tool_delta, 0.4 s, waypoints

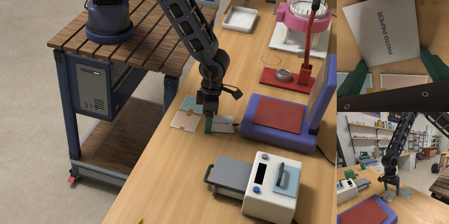R 167 932 1094, 0 100 0, -7 0 -100, 87. Camera 944, 2 63 77, 100 -4 0

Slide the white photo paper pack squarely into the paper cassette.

R444632465499500514494
